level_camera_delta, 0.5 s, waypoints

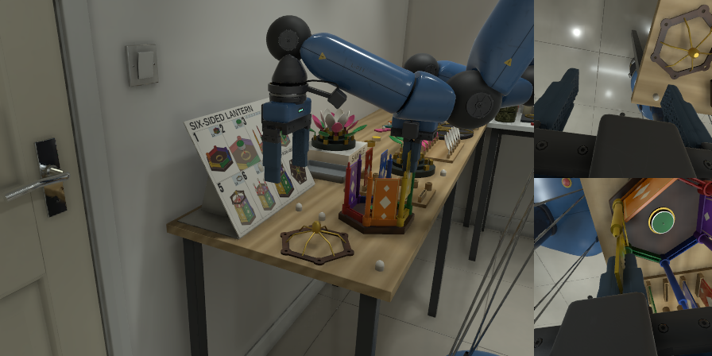R 343 330 999, 1 100 1, -86 0 52, 6. L 37 255 762, 0 100 0, 51 0 86, 94. Base. Camera 489, 0 34 94, 100 0 0

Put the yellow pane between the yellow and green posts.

R501557500500500500498 L501499500
